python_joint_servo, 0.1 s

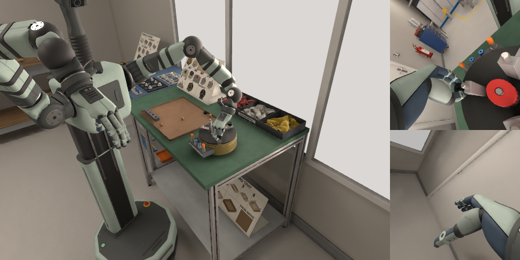R joints 168 24 26 92 45 -35 -29, 524 -249 458, 0 0 -100, 100 0 0, 81, tips 13 -10 103, 18 89 104, 3 89 105, -11 90 102. L joints 120 25 -15 81 -49 -49 -94, 473 293 110, 1 -1 -100, 15 99 -1, 16, tips 13 -24 104, 20 -53 105, 5 -53 105, -8 -36 47. Torso joints 799. Base. Camera 979 -505 762, -53 65 -54, 81 59 -7
right.servo_j([2.936, 0.423, 0.454, 1.609, 0.779, -0.616, -0.506])
right.gripper.move(0.081)
right.move_thumb(0.013, -0.010, 0.103)
right.move_index(0.018, 0.089, 0.104)
right.move_middle(0.003, 0.089, 0.105)
right.move_ring(-0.011, 0.090, 0.102)
left.servo_j([2.096, 0.444, -0.254, 1.417, -0.852, -0.857, -1.632])
left.gripper.move(0.016)
left.move_thumb(0.013, -0.024, 0.104)
left.move_index(0.020, -0.053, 0.105)
left.move_middle(0.005, -0.053, 0.105)
left.move_ring(-0.008, -0.036, 0.047)
torso.move(0.799)
base.move(0.000, 0.000, 0.000)

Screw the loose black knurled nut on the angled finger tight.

right.servo_j([2.933, 0.422, 0.454, 1.607, 0.779, -0.617, -0.506])
left.servo_j([2.096, 0.444, -0.251, 1.411, -0.848, -0.862, -1.622])
left.gripper.move(0.002)
left.move_thumb(0.013, -0.028, 0.103)
left.move_index(0.020, -0.051, 0.104)
left.move_middle(0.005, -0.051, 0.104)
